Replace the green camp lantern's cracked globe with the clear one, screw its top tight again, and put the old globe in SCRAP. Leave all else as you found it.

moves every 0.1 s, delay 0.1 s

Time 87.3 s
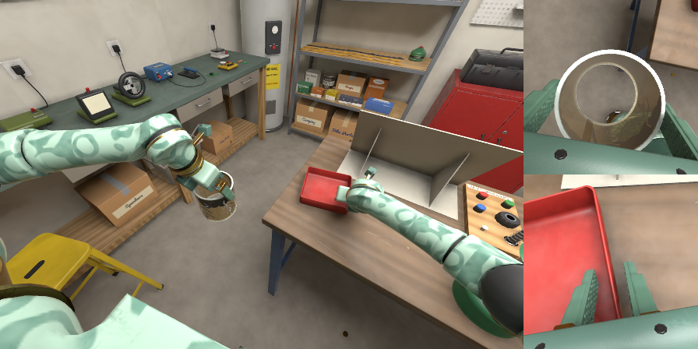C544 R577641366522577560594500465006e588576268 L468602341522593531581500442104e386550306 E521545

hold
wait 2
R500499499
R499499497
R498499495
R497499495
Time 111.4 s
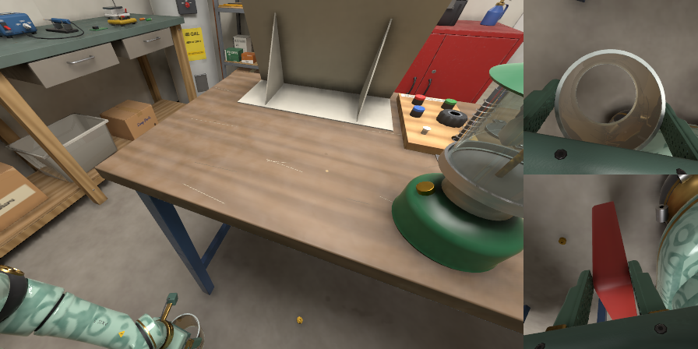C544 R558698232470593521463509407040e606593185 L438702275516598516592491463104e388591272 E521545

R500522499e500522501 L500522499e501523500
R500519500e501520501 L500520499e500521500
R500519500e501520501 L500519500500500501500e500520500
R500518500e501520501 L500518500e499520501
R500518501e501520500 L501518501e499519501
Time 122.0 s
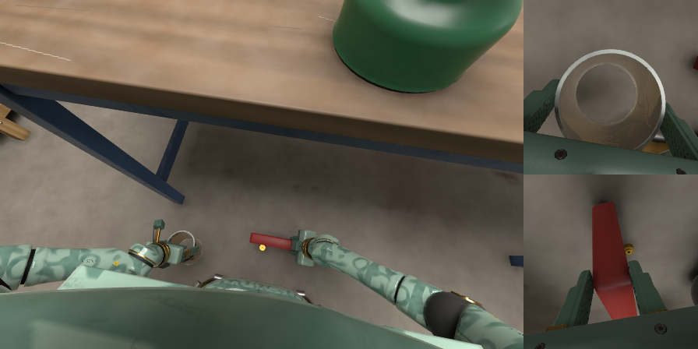C569 R524708261466593511483505402040e581603224 L429693257512597519598491483104e379581243 E510569

R483498505 B498483500
R483499505 B498484500
R484499505 B498484500
R483499505 B498483500
R483499505 B498483500
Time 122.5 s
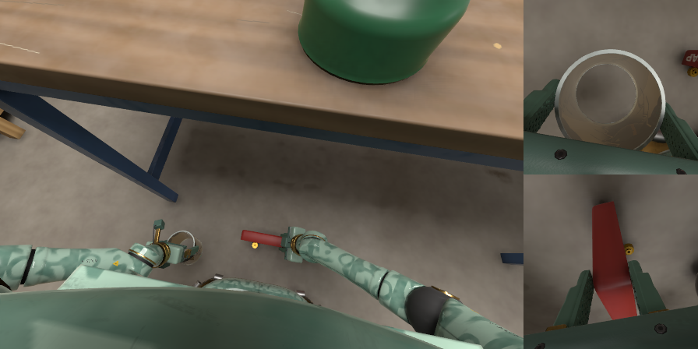C569 R516708264466593511483505402040e575605226 L429693257512597519598491483104e380581243 E510569

R484499505 B498484500
R484499505 B498484500
R485499505 B498484500
R485499505 B498485500
R485499505 B498486500
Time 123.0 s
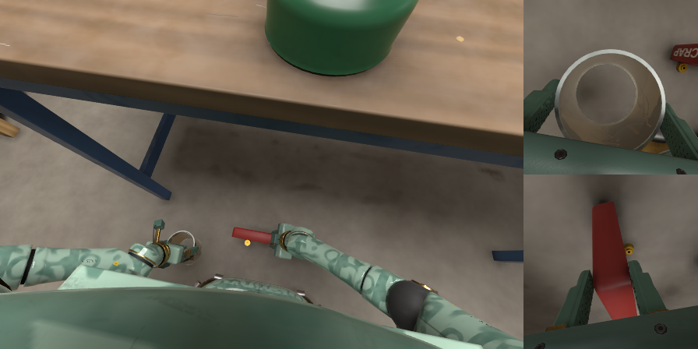C569 R507708266466593511483505402040e567606228 L429693257512597519598491483104e379581243 E510569

R486498504 B498486499
R487498504 B498486499
R487499503 B498488500
R488499503 B498489500
R490499503 B499489500
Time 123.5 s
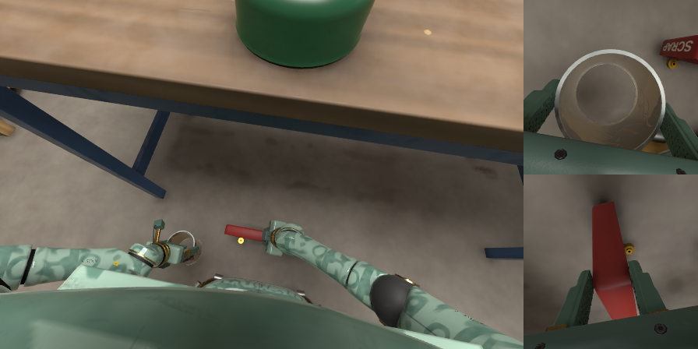C569 R499708268466593511483505402040e560606230 L429693257512597519598491483104e379581243 E510569

R491499503 B499490500
R491499502 B499492500
R492499502 B499493500
R494499502 B499493500
R495499502 B499494500
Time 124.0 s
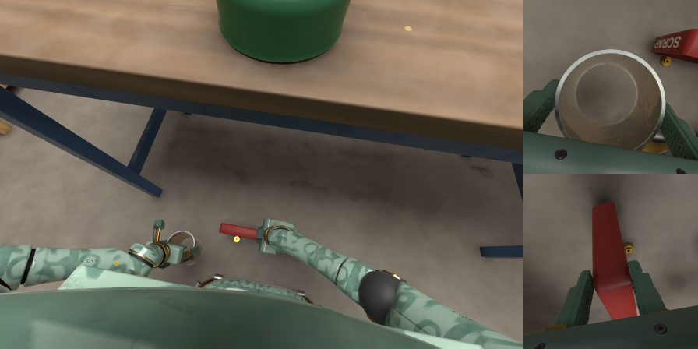C569 R495708270466593511483506402040e555606232 L429693257512597519598491483104e379581243 E510569

R496499501 B500496500
R497499501 B500497500
hold
hold
hold
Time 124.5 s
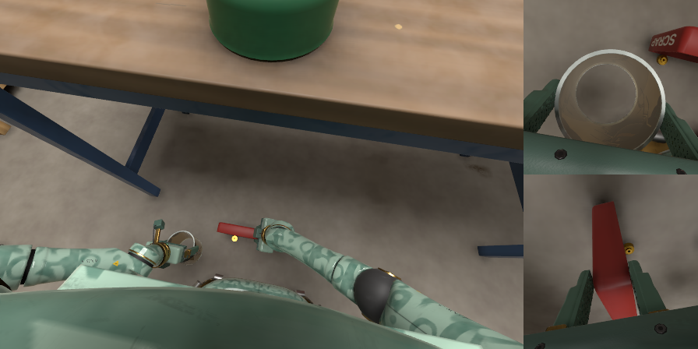C569 R493708271466593511483506402040e553606233 L429693257512597519598491483104e379581244 E510569

L505503500
L511507499
L518513499
L524518499500500501500
R500499502 L528520499
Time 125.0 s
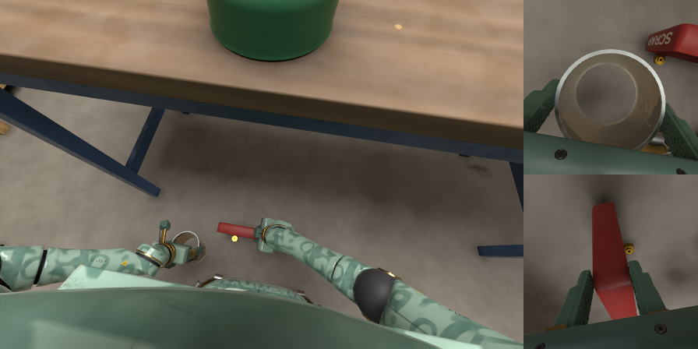C569 R493708271466593511483506402040e553606233 L435698257512597519598492483104e386588243 E510569

R500499504500500501500 L529520499
R499499506 L529520499
R499499506499499501500 L528521498500499501500
R498500504 L528521497
R497501503500500502500 L528521497
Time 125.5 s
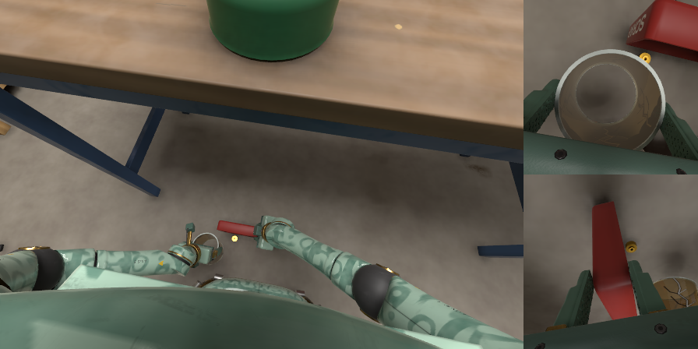C569 R493708273465593510484504401040e552605236 L452711256510598520598493484104e403599241 E510569

R497503502 L527520497
R498503502500500502500 L526520496
R499503501500500502500 L520515496
R501503500500500502500 L513509498
L506503499
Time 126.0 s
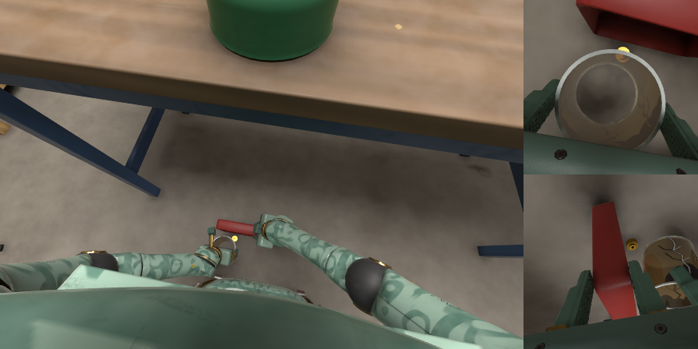C569 R492710274462592510483503401040e549604238 L463721255510598520598493483104e420605240 E510569

hold
R500499500
hold
hold
R500500500
R500501500
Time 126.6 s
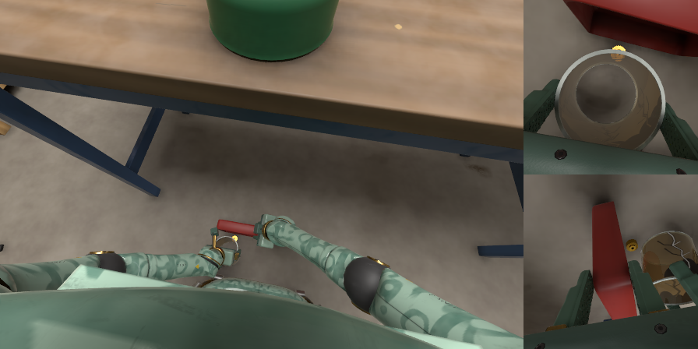C569 R492710274461592510483503401040e548604238 L464721255510598520598493483104e421606240 E510569

R499501500
R500501500
R500501500
hold
hold
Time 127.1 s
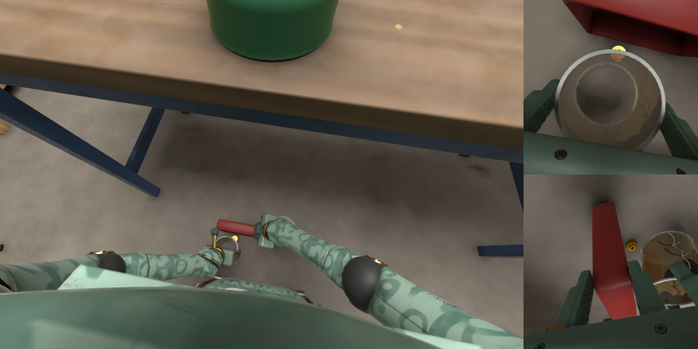C569 R492711274460591510483503401040e547604238 L464721255510598520598493483104e421606240 E510569

hold
L501501500
L502503500
L502504499
L501504499
L502504499
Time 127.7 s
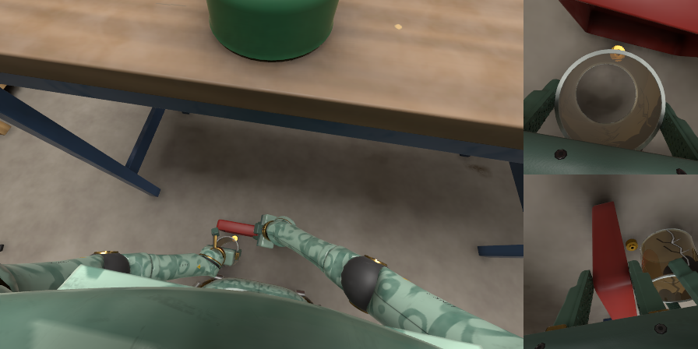C569 R492711274460591510483503401040e547604238 L465723255510598520598493484104e424606240 E510569

L502504499
L501504499
L500503500
hold
L500501500
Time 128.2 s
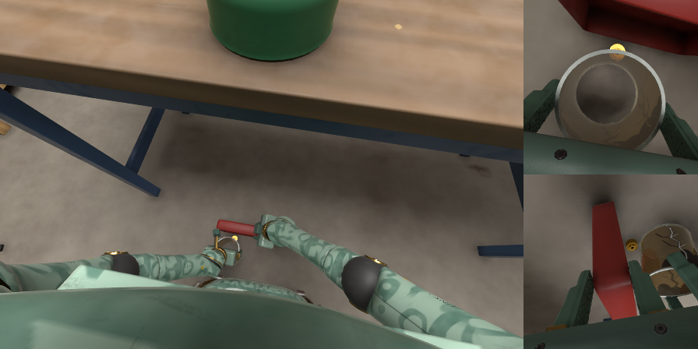C569 R492711274460591510483503401040e547604238 L465725255510598520598493483104e427607240 E510569

hold
L501501499
L500501499
L500501500
L499501500
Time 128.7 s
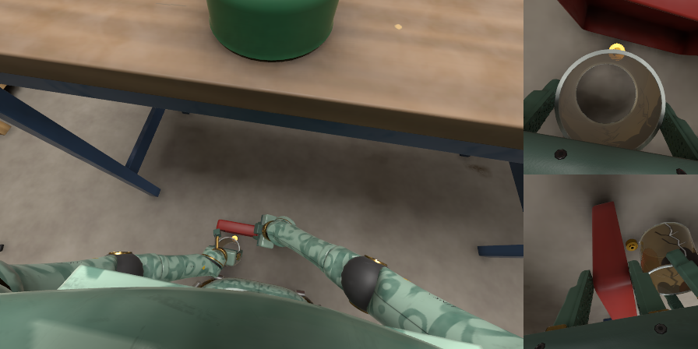C569 R492711274460591510483503401040e547604238 L465726254510598520598493484104e429607240 E510569

L500501500
L500501500
L500502500
hold
L500501500
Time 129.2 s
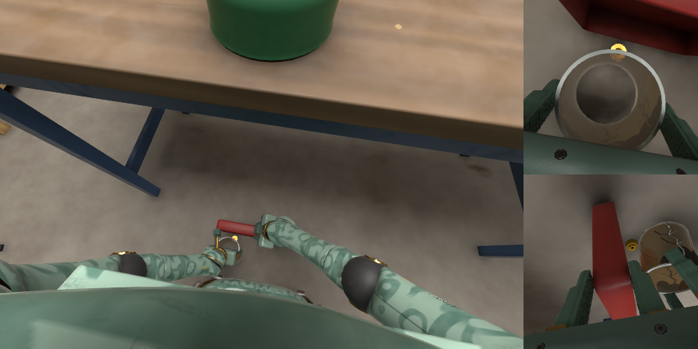C569 R492711274460591510483503401040e547604238 L465727255510598520598493483104e431607240 E510569

L500501500
L500501499
L500501499
L500502500
hold
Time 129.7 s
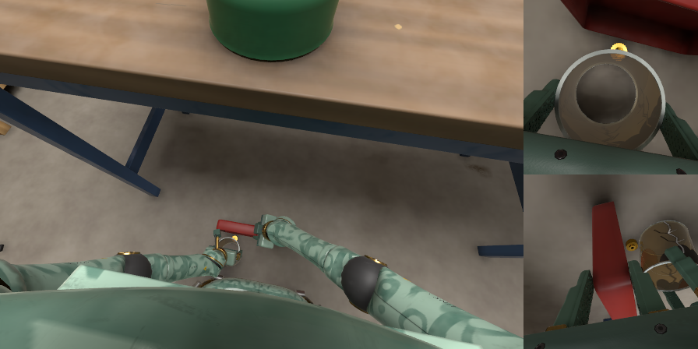C569 R492711274460591510483503401040e547604238 L465729254510598520598493483104e434607240 E510569

R500499500500500500500 L500499500
hold
hold
hold
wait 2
L500499502
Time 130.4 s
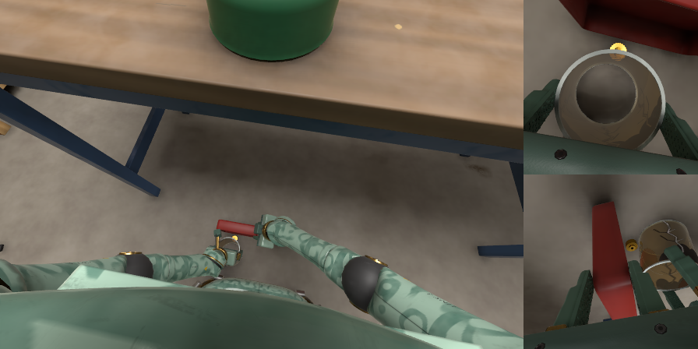C569 R492711274461591509483503401040e547604238 L466728254510598520598493483104e434607240 E510569

L500498504
L501498505
L501498505
L502499506
L501499506
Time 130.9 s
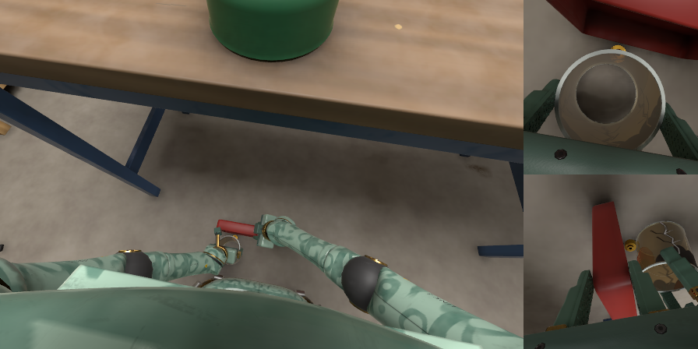C569 R492711274461591510483503401040e547604238 L466728257510598520598493483104e433607242 E510569

L502499505
L501499505
L501497504
L500494503
L500494502
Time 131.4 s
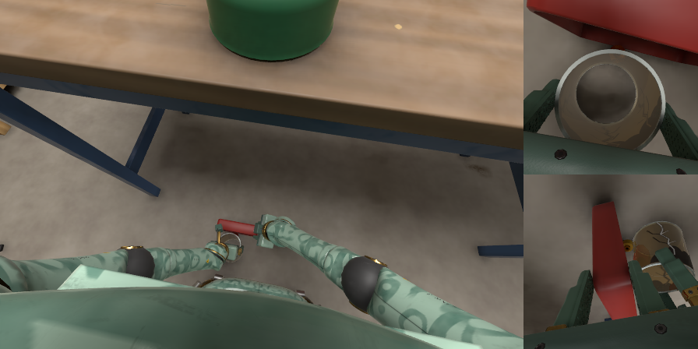C569 R492711274461591511483504402040e547604238 L466727259510598519598493483104e432607243 E510569

L501494502
L501494503502500499500
L502495504
L501496504501500500500
L501496504501500500500
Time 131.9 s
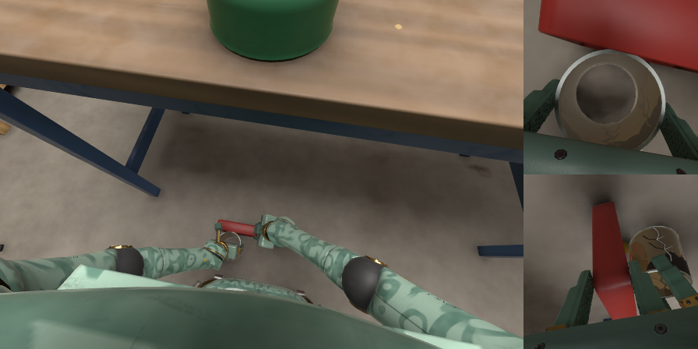C569 R492711274461591510483503401040e547604238 L467725260511597521598493483104e428607243 E510569

L501496504502500500500
L501496504
L501497504501500500500
L502499505
L502499505502500500500
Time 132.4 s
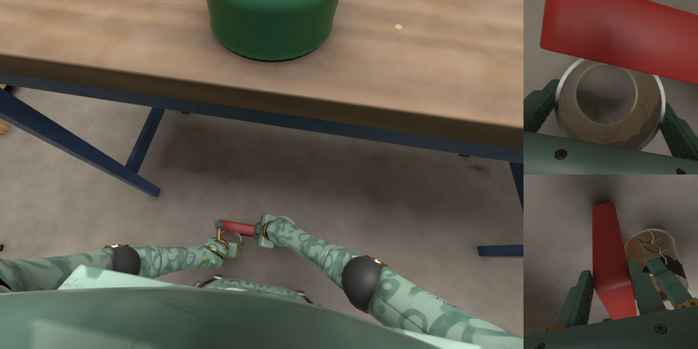C569 R492711274461591509483503401040e547604238 L467723263510597523598493483104e427606244 E510569

L502499505
L502499505501500500500
L502499505501500500500
L501499503
hold
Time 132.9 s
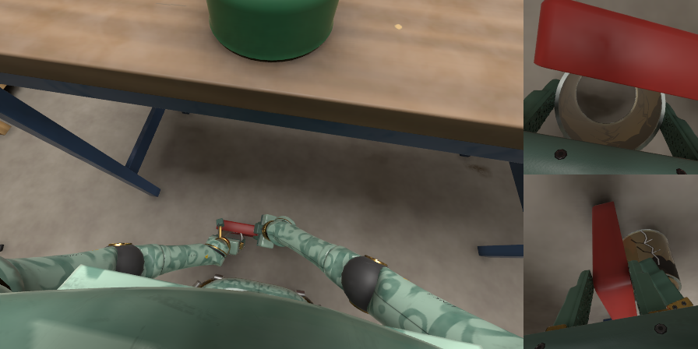C569 R492711274461591510483503401040e547604238 L468723265510596525598494483104e429607244 E510569

hold
hold
R500495500500500501500 L500496499
R501491500499500501500 L500493499499500500500
R502489500497500502500 L500489498
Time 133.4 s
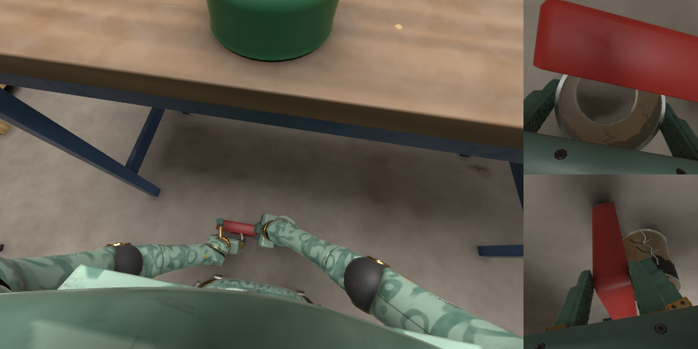C569 R493709274460591508483501401040e550604238 L468721265510597524598494483104e427606244 E510569

R502488501496500502500 L500487498499500500500
R503489504493500503500 L501487496498500500500
R503491506491500503500 L501488495
R504493507489501503500 L500488495499500500500
R503493508489501503500 L501488495499500500500
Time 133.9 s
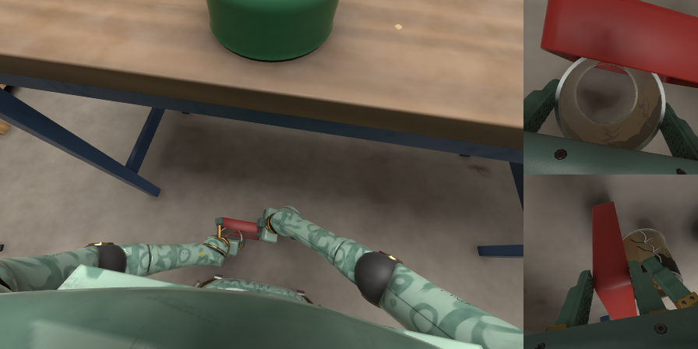C569 R494704276457590495484486402040e553603242 L468715263510597522598494483104e418605244 E510569

R502494506491500503500 L501490496499500500500
R502496504494500502500 L501493497499500500500
R501498502497500502500 L500496498
hold
hold
